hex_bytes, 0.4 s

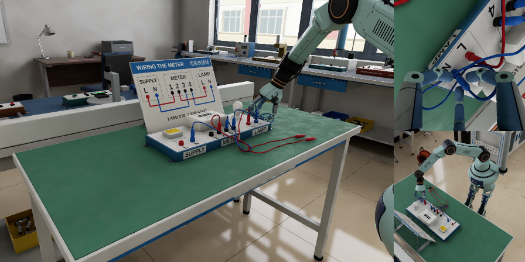R 261 360 1154, -43 90 9, -72 -40 57, 26, tips 0 -21 132, 18 11 132, -18 11 133. Base. Camera 423, 1 35 94, 100 -2 0

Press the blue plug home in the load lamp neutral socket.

7F5818811AE1643ADBD0780080080080F800800800800800800800800
